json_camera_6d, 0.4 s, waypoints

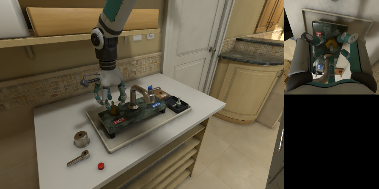R -127 30 596, -1 86 50, 18 -49 85, 61, tips 0 -38 147, 36 -12 147, 23 31 147, -23 31 147, -37 -12 147. Base. Camera 469, 0 -86 -51
{"arm": {"position": [-0.127, 0.030, 0.596], "rotation": [-0.984, -0.095, 0.149, 0.176, -0.494, 0.852], "gripper": 0.061, "thumb": [0.000, -0.038, 0.147], "index": [0.036, -0.012, 0.147], "middle": [0.023, 0.031, 0.147], "ring": [-0.023, 0.031, 0.147], "little": [-0.037, -0.012, 0.147]}, "base": [0.000, 0.000, 0.000]}

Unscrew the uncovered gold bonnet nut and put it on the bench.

{"arm": {"position": [-0.126, 0.039, 0.601], "rotation": [-0.984, -0.095, 0.149, 0.177, -0.497, 0.850], "gripper": 0.061, "thumb": [0.000, -0.038, 0.146], "index": [0.037, -0.012, 0.147], "middle": [0.023, 0.031, 0.147], "ring": [-0.022, 0.031, 0.147], "little": [-0.036, -0.012, 0.147]}, "base": [0.000, 0.000, 0.000]}
